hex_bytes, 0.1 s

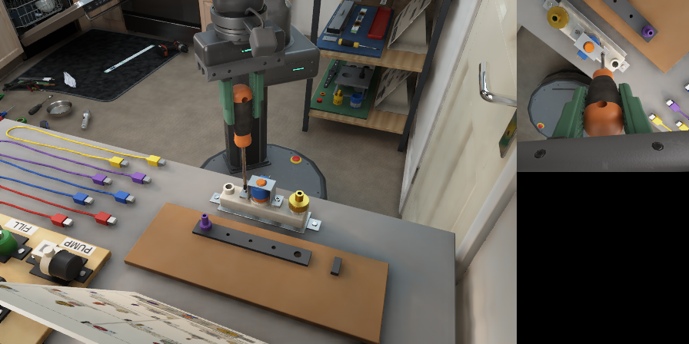R -25 317 484, 0 100 1, -91 0 -42, 31. Camera 527, 0 67 74, 100 0 0

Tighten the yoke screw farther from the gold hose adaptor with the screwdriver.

7FE8007E87FF7FF787CD2
